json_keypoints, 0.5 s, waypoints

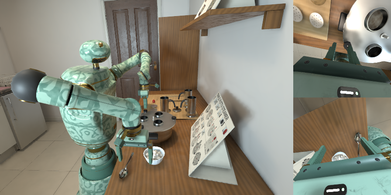R 364 -422 961, 0 1 -100, -99 10 0, 110. L 360 92 974, 0 0 -100, 1 -100 0, 36. Base. Camera 474 -916 1388, -10 94 -33, 99 8 -6
{"right": {"points": [363.2, -422.3, 1080.7, 428.2, -428.4, 960.9, 298.9, -414.8, 960.6]}, "left": {"points": [360.4, 92.2, 1093.5, 360.2, 63.5, 973.7, 359.6, 119.7, 973.4]}, "base": [0.0, 0.0, 0.000]}

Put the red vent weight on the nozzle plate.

{"right": {"points": [363.3, -421.1, 1081.4, 428.3, -427.3, 961.6, 299.0, -413.8, 961.3]}, "left": {"points": [370.2, 235.9, 1091.3, 397.7, 218.7, 971.4, 343.0, 252.2, 971.2]}, "base": [0.1, -0.1, 0.000]}
